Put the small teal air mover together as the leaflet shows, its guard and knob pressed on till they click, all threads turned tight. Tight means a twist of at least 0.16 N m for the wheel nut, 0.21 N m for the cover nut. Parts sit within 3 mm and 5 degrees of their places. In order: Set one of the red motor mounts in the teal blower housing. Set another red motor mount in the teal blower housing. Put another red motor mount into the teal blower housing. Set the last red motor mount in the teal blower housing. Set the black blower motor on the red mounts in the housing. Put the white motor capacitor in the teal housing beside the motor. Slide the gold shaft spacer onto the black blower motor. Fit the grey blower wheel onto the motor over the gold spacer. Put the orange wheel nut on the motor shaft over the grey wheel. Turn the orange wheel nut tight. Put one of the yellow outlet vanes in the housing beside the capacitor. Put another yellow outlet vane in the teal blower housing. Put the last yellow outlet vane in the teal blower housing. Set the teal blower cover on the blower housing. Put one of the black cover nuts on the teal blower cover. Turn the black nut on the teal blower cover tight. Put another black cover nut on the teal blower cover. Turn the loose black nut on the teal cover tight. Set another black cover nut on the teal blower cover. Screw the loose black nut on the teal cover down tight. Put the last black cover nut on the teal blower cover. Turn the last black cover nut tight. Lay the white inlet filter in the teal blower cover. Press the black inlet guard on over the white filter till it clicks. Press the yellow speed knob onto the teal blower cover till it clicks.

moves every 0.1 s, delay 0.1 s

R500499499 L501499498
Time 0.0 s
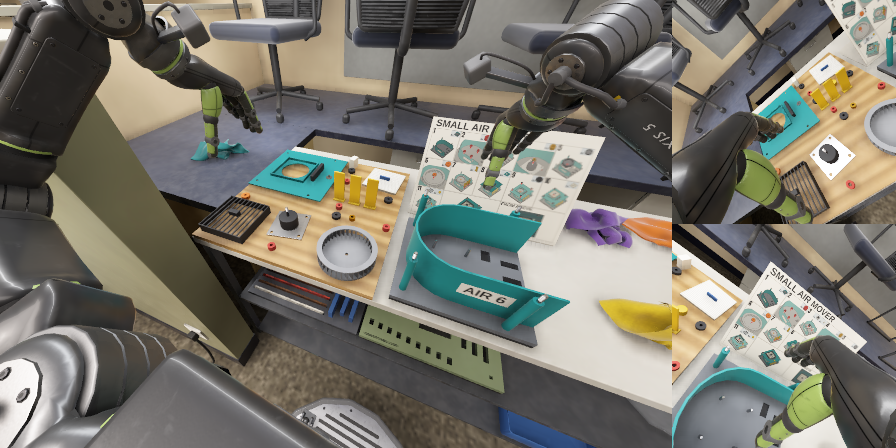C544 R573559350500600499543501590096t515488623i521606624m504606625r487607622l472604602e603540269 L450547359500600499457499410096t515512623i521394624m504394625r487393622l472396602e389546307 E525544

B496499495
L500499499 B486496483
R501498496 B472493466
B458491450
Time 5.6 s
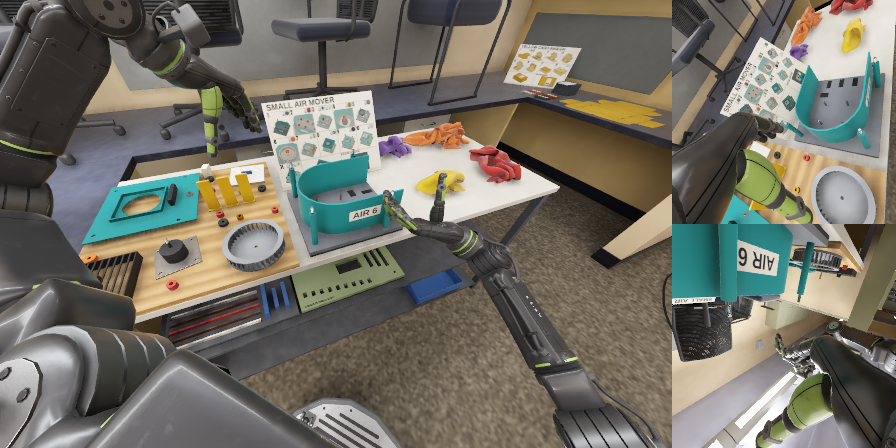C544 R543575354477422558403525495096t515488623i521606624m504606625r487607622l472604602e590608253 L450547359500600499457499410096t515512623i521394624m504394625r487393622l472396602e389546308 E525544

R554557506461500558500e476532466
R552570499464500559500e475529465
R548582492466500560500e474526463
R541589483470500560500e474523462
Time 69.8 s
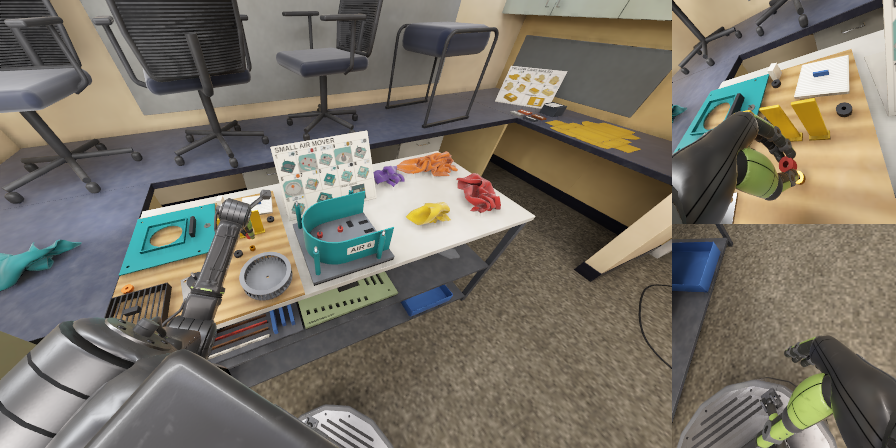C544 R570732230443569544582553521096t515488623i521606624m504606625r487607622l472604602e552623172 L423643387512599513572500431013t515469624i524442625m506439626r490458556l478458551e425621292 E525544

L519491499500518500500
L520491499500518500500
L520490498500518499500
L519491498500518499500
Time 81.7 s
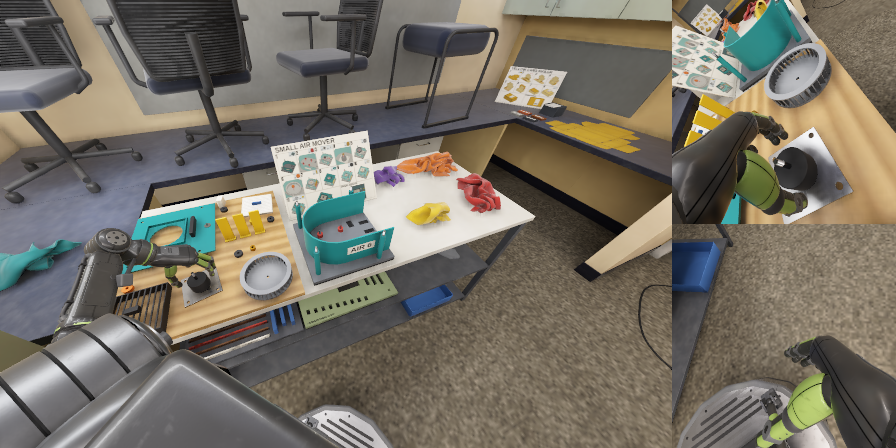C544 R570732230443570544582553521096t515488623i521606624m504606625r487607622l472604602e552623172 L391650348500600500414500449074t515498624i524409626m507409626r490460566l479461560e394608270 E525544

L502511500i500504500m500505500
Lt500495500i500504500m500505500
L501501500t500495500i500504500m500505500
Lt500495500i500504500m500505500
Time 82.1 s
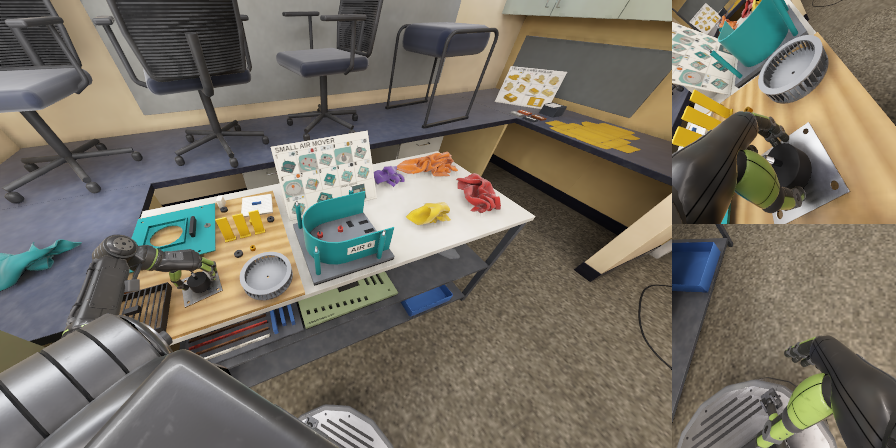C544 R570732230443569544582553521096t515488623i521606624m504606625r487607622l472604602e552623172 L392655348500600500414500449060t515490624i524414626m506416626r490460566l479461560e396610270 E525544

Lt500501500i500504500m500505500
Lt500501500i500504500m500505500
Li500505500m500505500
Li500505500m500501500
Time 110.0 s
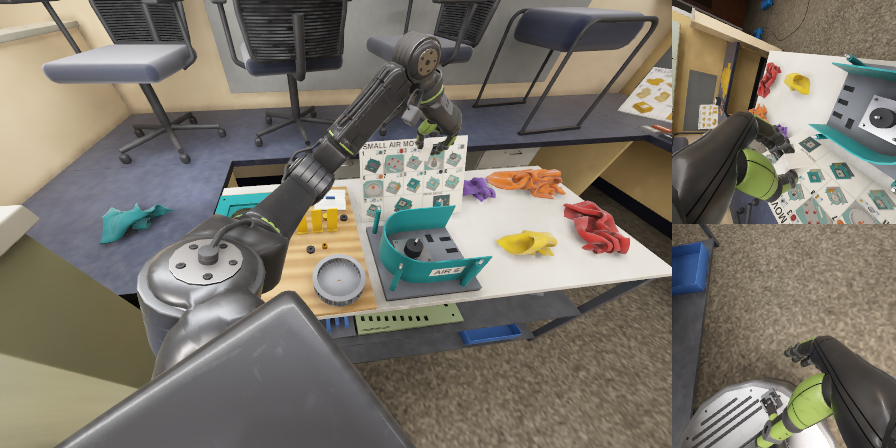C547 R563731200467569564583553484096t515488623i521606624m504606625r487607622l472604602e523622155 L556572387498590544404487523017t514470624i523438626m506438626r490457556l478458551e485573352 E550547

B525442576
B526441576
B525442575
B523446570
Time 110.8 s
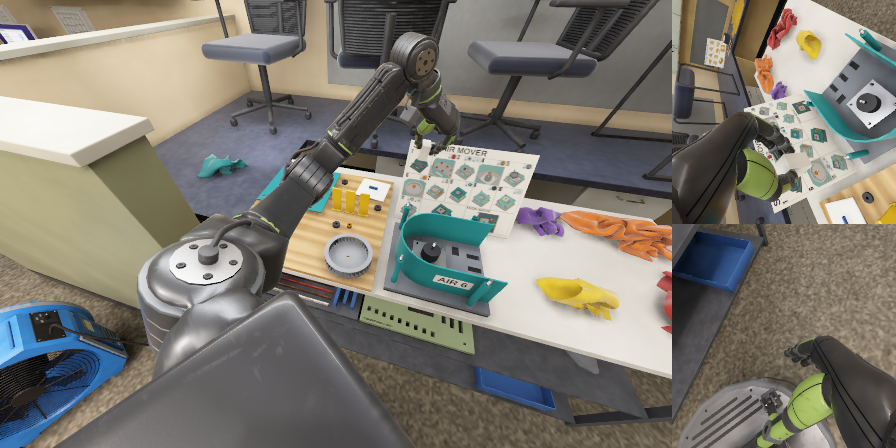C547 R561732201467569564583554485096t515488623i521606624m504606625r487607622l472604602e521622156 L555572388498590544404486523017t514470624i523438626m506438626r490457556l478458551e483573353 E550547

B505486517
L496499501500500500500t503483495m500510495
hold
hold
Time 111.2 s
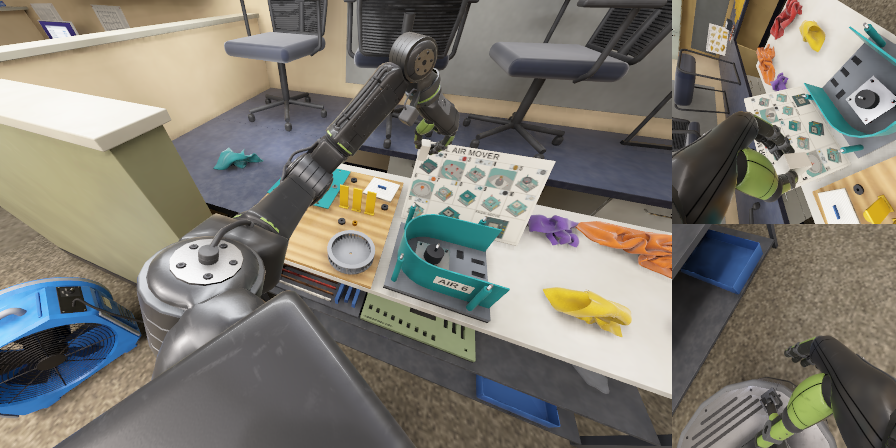C547 R561732200467569564583554485096t515488623i521606624m504606625r487607622l472604602e521622156 L554572388497590544404486523017t514470624i523438626m506438626r490457556l478458551e482573353 E550547

hold
hold
hold
hold
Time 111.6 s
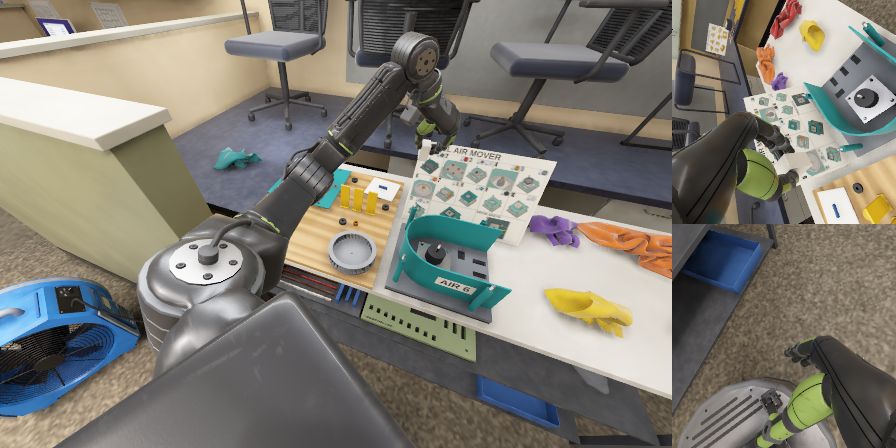C547 R562731200467569564583553485096t515488623i521606624m504606625r487607622l472604602e522622155 L555572387497590544404486523017t515471624i523438626m507439625r490457556l478458551e484573352 E550547

hold
hold
L504506497
L510514494500501500500
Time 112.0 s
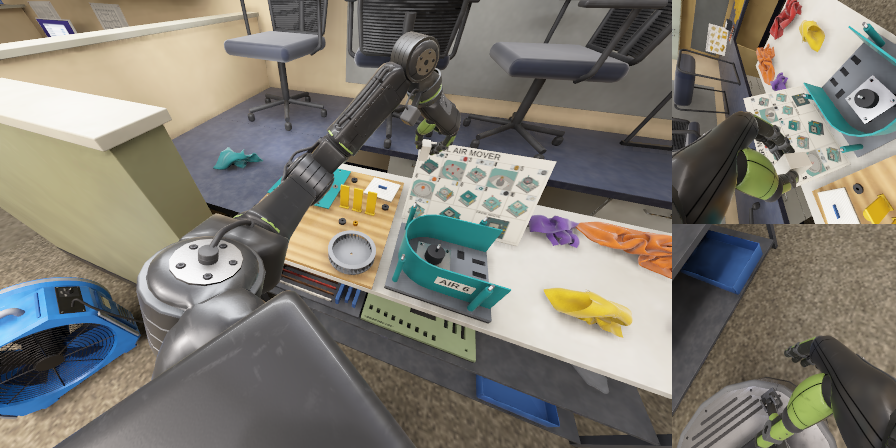C547 R562731200467569564583553485096t515488623i521606624m504606625r487607622l472604602e522622155 L555572387497590544404486523017t515471624i523438626m507439625r490457556l478458551e483573352 E550547

L517525491
L522532489500502500500
L526537487
L527539486500502499500
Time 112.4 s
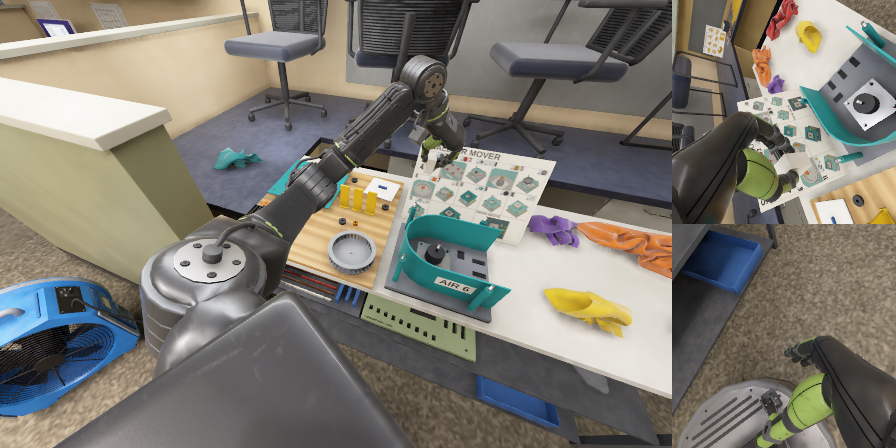C547 R562731200467569564583553485096t515488623i521606624m504606625r487607622l472604602e522622155 L562582384498590544404486524017t515471624i523438626m507439625r490457556l478458551e485578350 E550547

L527540485500503499500
L527540486t501483495m499509496
L527539486500502500500
L527539486500502500500
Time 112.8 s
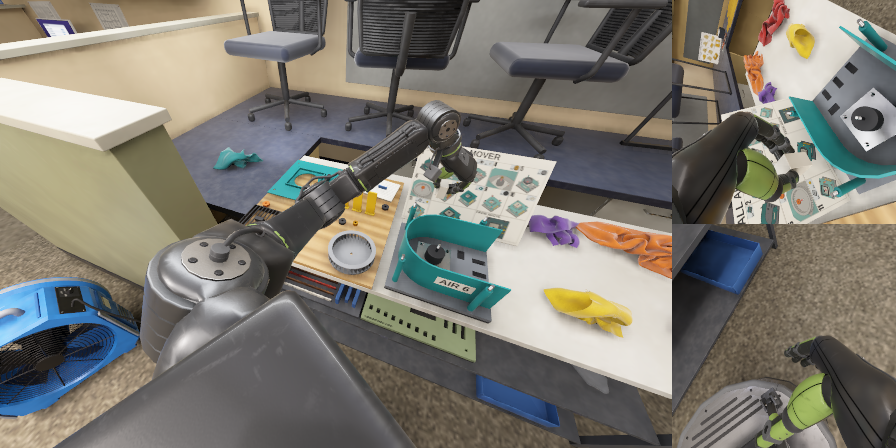C547 R562731200467569564583553485096t515488623i521606624m504606625r487607622l472604602e522622155 L574600379500590543405487527017t515471624i523438626m507439625r490457556l478458551e490586345 E550547

L527540486501503499500
L527539486501503499500
L527539486500502499500
L527539487500502499500
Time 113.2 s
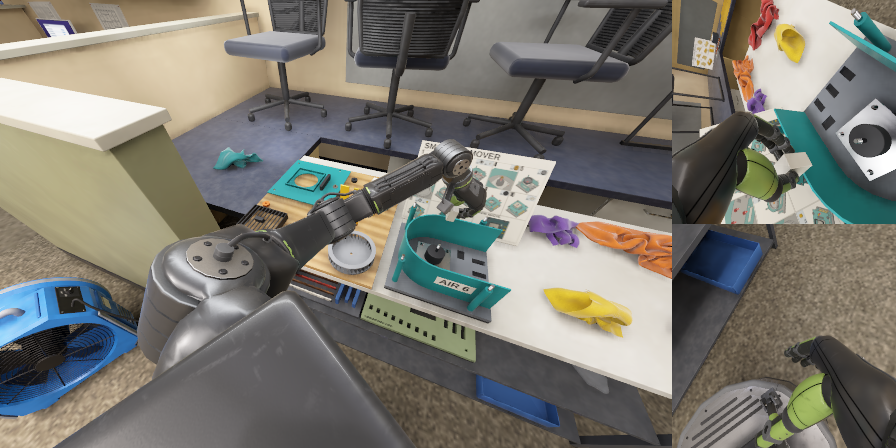C547 R562731200467569564583553485096t515488623i521606624m504606625r487607622l472604602e522622155 L585618373501590543406487531017t515471624i523438626m507439625r490457556l478458551e496592339 E550547

L527540486500502499500
L526539487500502499500
L522538489501502499500
L517537491501502499500
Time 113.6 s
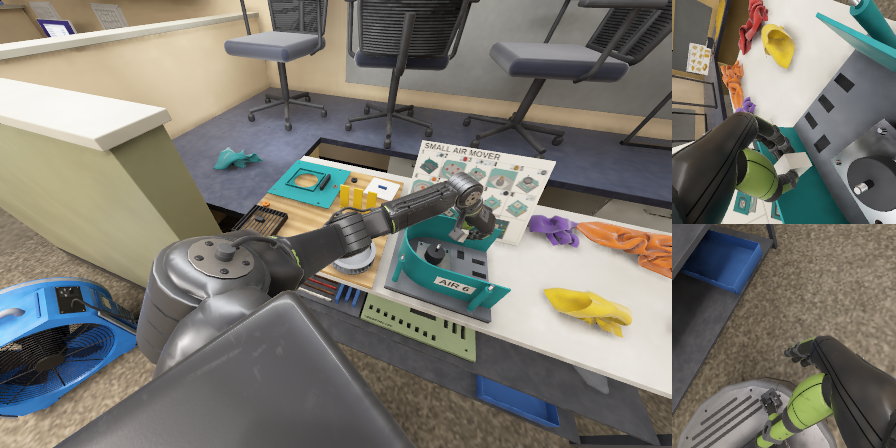C547 R562731200467569564583553485096t515488623i521606624m504606625r487607622l472604602e522622155 L597635368503590543406487533017t515471624i523438626m507439625r490457556l478458551e505595332 E550547

L509530495
L503522498
L500511500
L499503500500500500500
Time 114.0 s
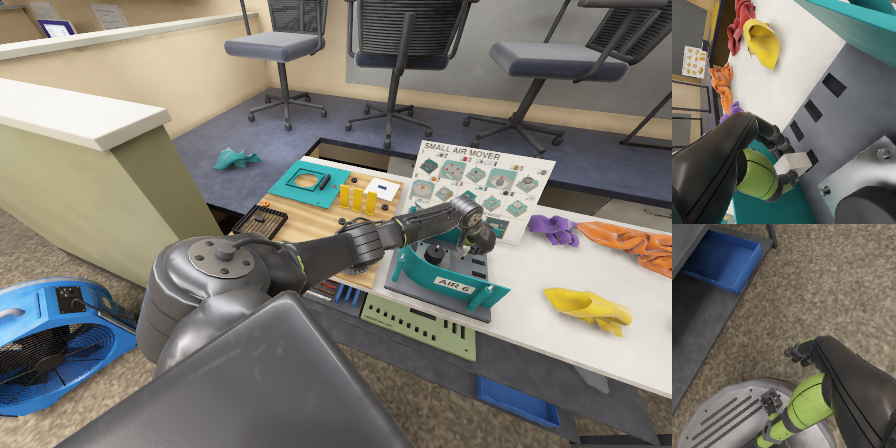C547 R562731200467569564583553485096t515488623i521606624m504606625r487607622l472604602e521622155 L602648365504590543407487535017t515471624i523438626m507439625r490457556l478458551e510597327 E550547

hold
hold
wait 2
L498498500
hold
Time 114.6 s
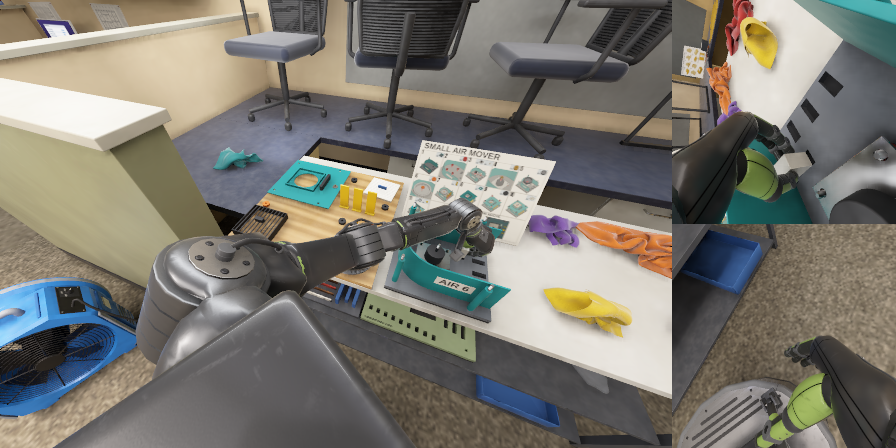C547 R562731200467569564583553485096t515488623i521606624m504606625r487607622l472604602e521622155 L602650365504590543407487535017t515471624i523438626m507439625r490457556l478458551e511597327 E550547

L498498500
hold
hold
L501500501498500500500
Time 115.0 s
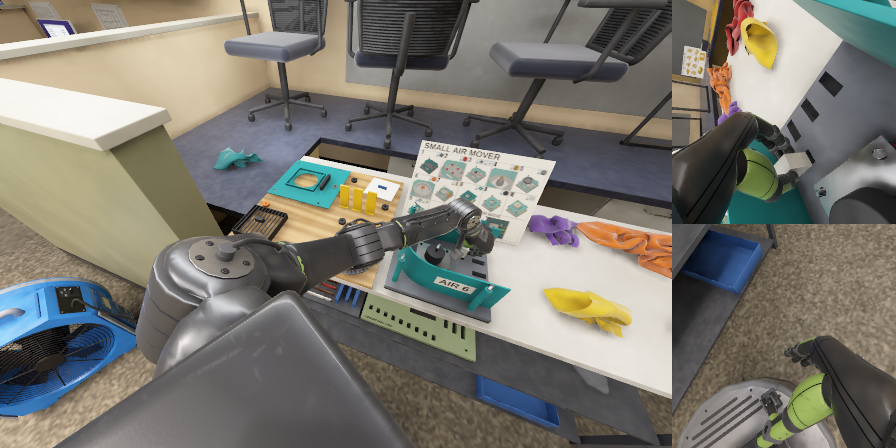C547 R562731200467569564583553485096t515488623i521606624m504606625r487607622l472604602e521622155 L602650365504590543407488535017t515471624i523438626m507439625r490457556l478458551e510597327 E550547

L503502502497500501500
L504502501497500500500
L502503500498500500500
hold
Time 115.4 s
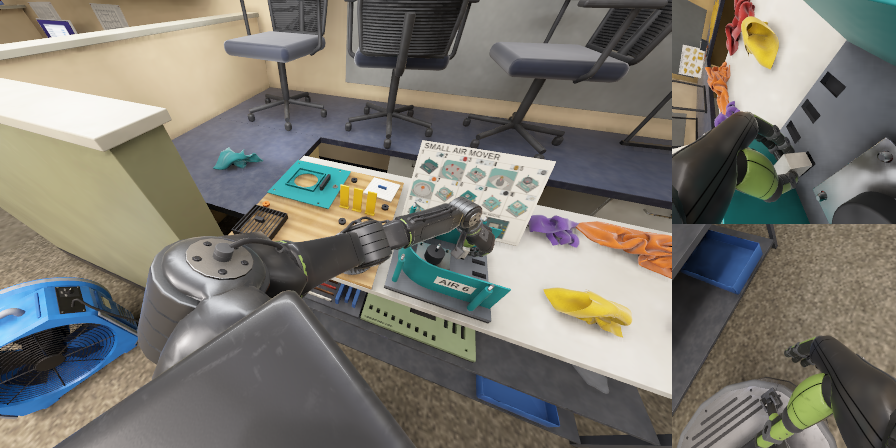C547 R562731200467569564583553485096t515488623i521606624m504606625r487607622l472604602e521622155 L603651366504592540407488535017t515471624i523438626m507439625r490457556l478458551e513595326 E550547

hold
L499499499
hold
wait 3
Lt500483495i499510496
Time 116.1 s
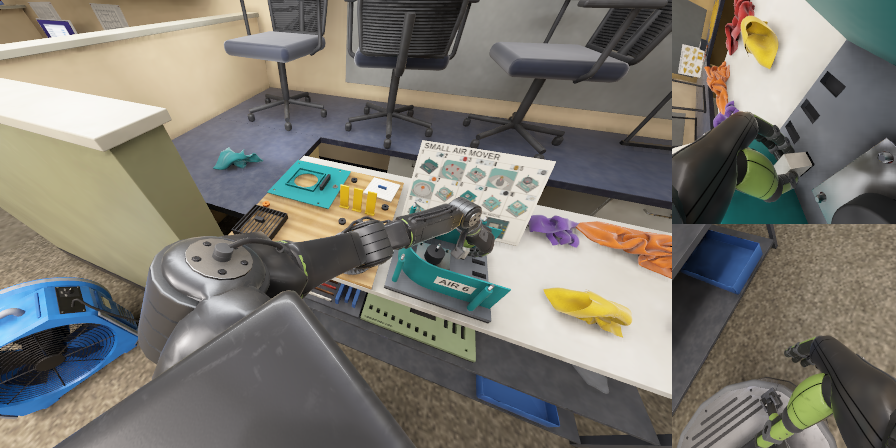C547 R562731200467569564583553485096t515488623i521606624m504606625r487607622l472604602e521622155 L604652366503592539407488535017t515471624i523438626m507439625r490457556l478458551e514594326 E550547

L499500500
L499502500
L500504500
L500504499
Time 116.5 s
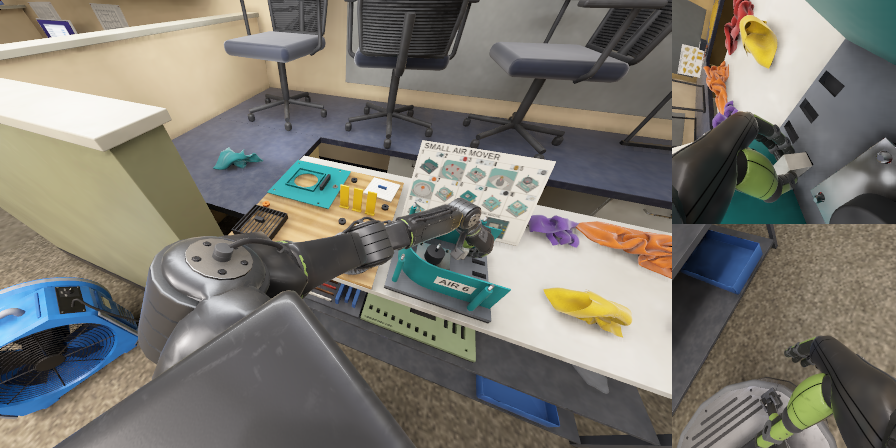C547 R562731200467569564583553485096t515488623i521606624m504606625r487607622l472604602e521622155 L604653366503592539407488535017t513471624i524439625m507439625r490457556l478458551e514594326 E550547

L499504499
L498506499
L499505500
L499504500t502483495i499509497
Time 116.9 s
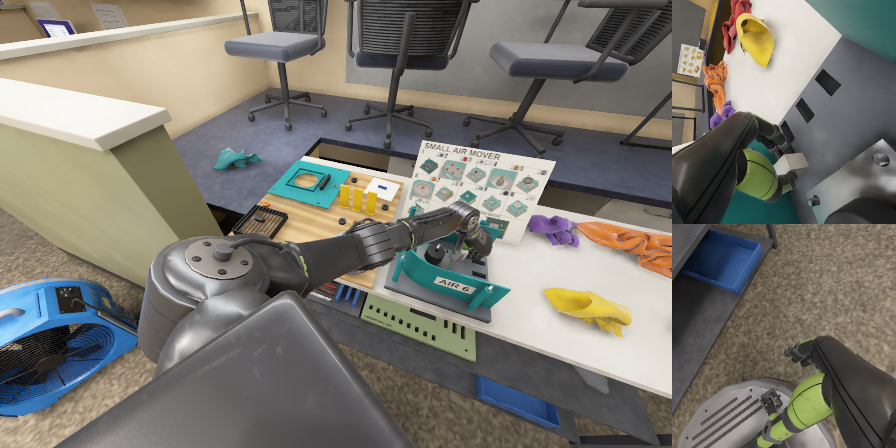C547 R562731200467569564583553485096t515488623i521606624m504606625r487607622l472604602e522622155 L604655366503592539407488535017t514471624i524439625m506439625r490457556l478458551e515594325 E550547

hold
L499501500
hold
L499499500
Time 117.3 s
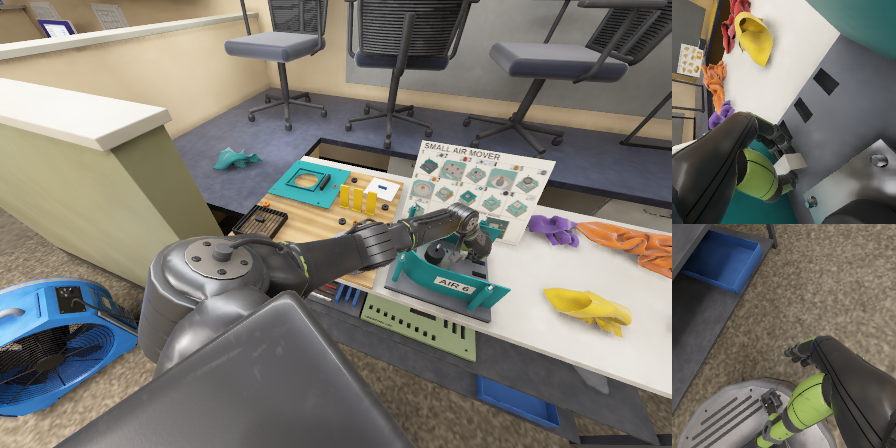C547 R562731200467569564583553485096t515488623i521606624m504606625r487607622l472604602e522622156 L604656366504592539407489535017t514471624i524439625m506439625r490457556l478458551e516594325 E550547

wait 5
Lt502485496i498508498m499507497
Lt501494499i499503499m500503499
Lt500501500i500499500m500499500
Lt500503500i501497500m500497500
Lt500504500i501495500m500495500
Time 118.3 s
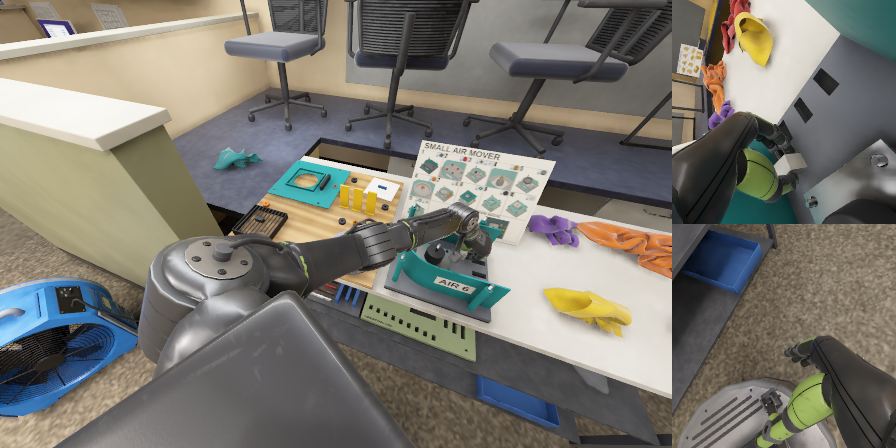C547 R562731200467569564583553485096t515488623i521606624m504606625r487607622l472604602e522622155 L604656366503592539407488535019t514472625i524438625m506438625r490457556l478458551e516594325 E550547

Lt500505500i500493500m500493500r500502504l500501503
Lt501502500i499495500r500501504
Lr500502507l501502506
L499498500r500500504l501501503
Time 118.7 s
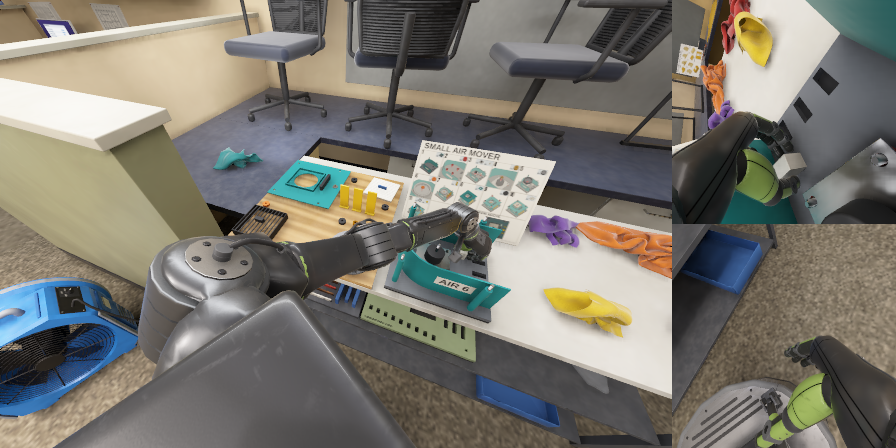C547 R562731200467569564583553485096t515488623i521606624m504606625r487607622l472604602e521622155 L604656366503592539407488535031t515477625i524431625m506431625r490458559l478459554e516594324 E550547

L499491500t500499500r500500504l500500503
L499481500r500500502l500500502
L499467500r500500502
L499456500
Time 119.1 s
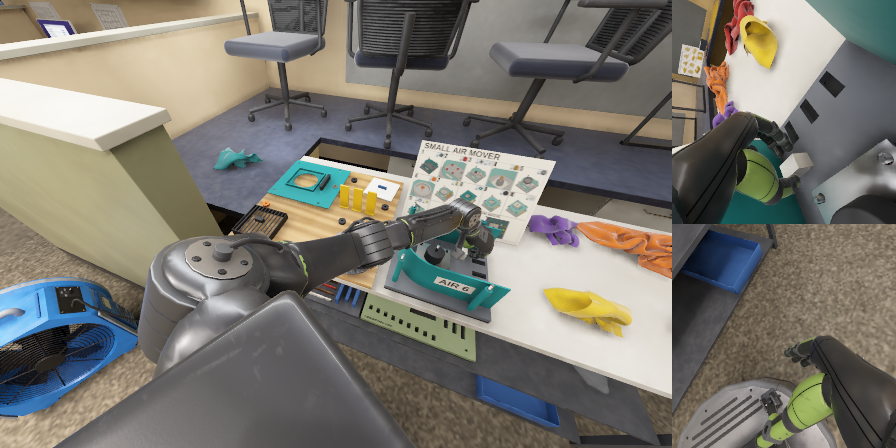C547 R562731200467569564583553485096t515488623i521606624m504606625r487607622l472604602e521622155 L604651366503592539407488535030t515476625i524431625m506431625r490459564l478460558e514594325 E550547

L495449502r500500501l501500501
L489448504499499501500t500503500i500497500m500498500r500501501
L480455508498496500500
L473465511496491498500t500502500m500498500r500501501l500501501
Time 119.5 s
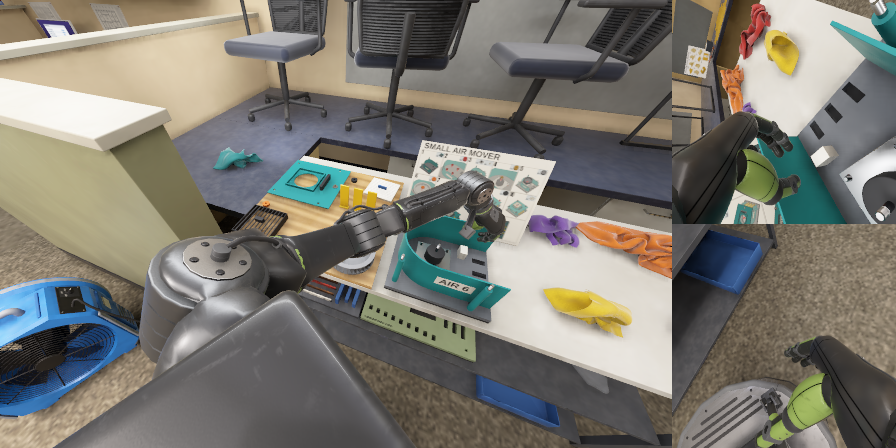C547 R562731200467569564583553485096t515488623i521606624m504606625r487607622l472604602e521622155 L601630367503592539407488534032t515477625i524430625m506430625r490459565l479460559e510592331 E550547

L465478515494487498500
L460486518493484498500
L455494520493483497500
L452499522493482497500
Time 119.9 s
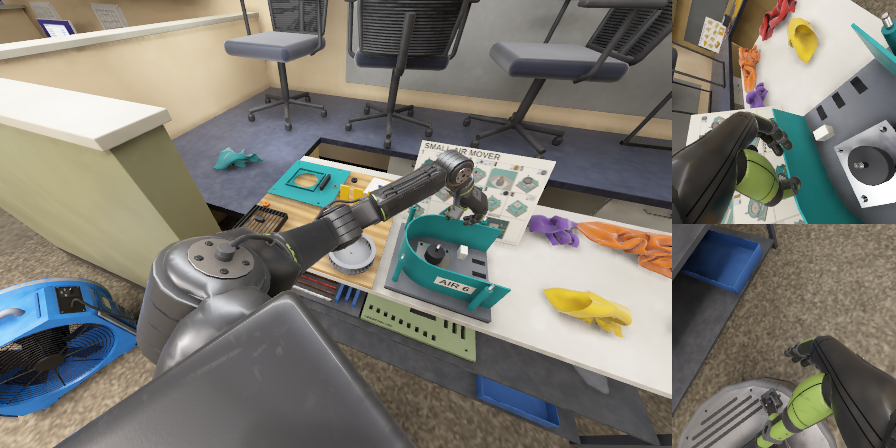C547 R562731200467569564583553485096t515488623i521606624m504606625r487607622l472604602e522622155 L586621373499595532401494516035t515478625i524428625m506428625r490460566l478461560e499594337 E550547

L450501523493482497500
L450500522494483497500
L450500522494483498500
L450501522493483498500
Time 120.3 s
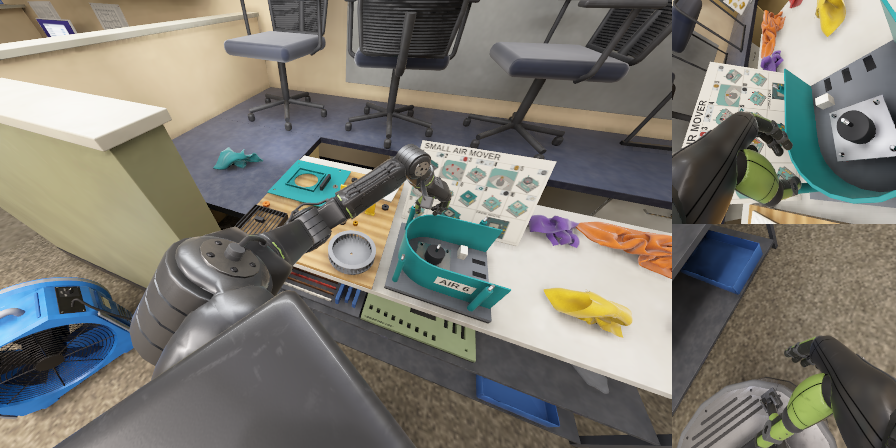C547 R562731200467569564583553485096t515488623i521606624m504606625r487607622l472604602e522622155 L567622381497597524400499493035t515478625i524428625m506428625r490460566l478461560e482599340 E550547

L450501522493483497500
L450501522494483497500
L450501522494483498500
L450501522493483498500
